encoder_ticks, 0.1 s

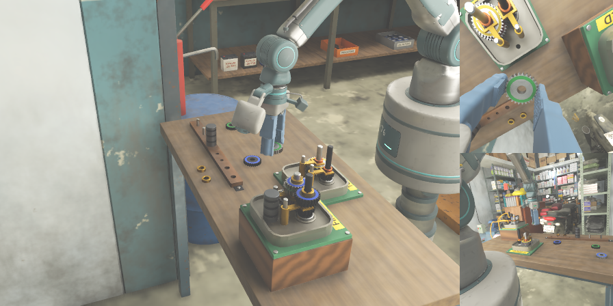R joints -23 41 89 4 45 55, 610 253 943, 6 7 -100, 57 82 9, 52. Torso joints 196. Base. Camera 846 1301 1567, -11 -85 -51, -99 13 0
1791,2512,3064,2089,2560,2673,52,196,0,0,2048

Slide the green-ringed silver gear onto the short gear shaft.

1792,2428,3207,2092,2511,2646,43,196,0,0,2048
